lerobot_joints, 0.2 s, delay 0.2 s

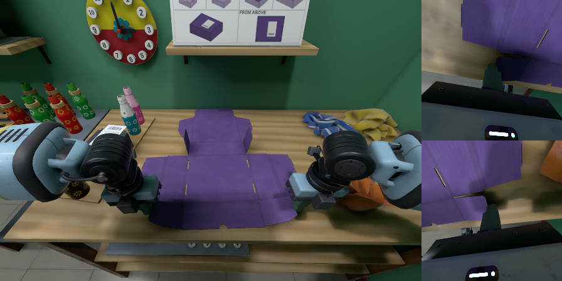R joints 112 59 -89 125 84 -83 65, 419 -236 817, 0 7 -100, 2 -100 -7, 0. L joints 123 47 -102 125 -94 77 -100, 410 171 817, 0 -7 -100, 3 -100 7, 0. Torso joints 344. Base. Head 0 43. Camera 217 0 1250, 73 0 -68, 0 -100 0
{"right_j1.pos": 112.3, "right_j2.pos": 58.6, "right_j3.pos": -89.2, "right_j4.pos": 125.1, "right_j5.pos": 83.8, "right_j6.pos": -83.4, "right_j7.pos": 65.1, "right_grip.pos": 0, "left_j1.pos": 123.1, "left_j2.pos": 47.1, "left_j3.pos": -102.0, "left_j4.pos": 125.5, "left_j5.pos": -94.2, "left_j6.pos": 76.9, "left_j7.pos": -99.5, "left_grip.pos": 0, "t1.pos": 344.5, "forward.pos": 0.0, "left.pos": 0.0, "turn_left.pos": 0.0, "pan.pos": 0.0, "tilt.pos": 43.1}

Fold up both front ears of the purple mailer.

{"right_j1.pos": 113.0, "right_j2.pos": 60.4, "right_j3.pos": -88.0, "right_j4.pos": 125.4, "right_j5.pos": 88.0, "right_j6.pos": -79.2, "right_j7.pos": 62.6, "right_grip.pos": 0, "left_j1.pos": 122.8, "left_j2.pos": 48.8, "left_j3.pos": -99.5, "left_j4.pos": 126.7, "left_j5.pos": -92.4, "left_j6.pos": 73.1, "left_j7.pos": -99.9, "left_grip.pos": 0, "t1.pos": 344.3, "forward.pos": 0.0, "left.pos": 0.0, "turn_left.pos": 0.0, "pan.pos": -0.1, "tilt.pos": 43.0}
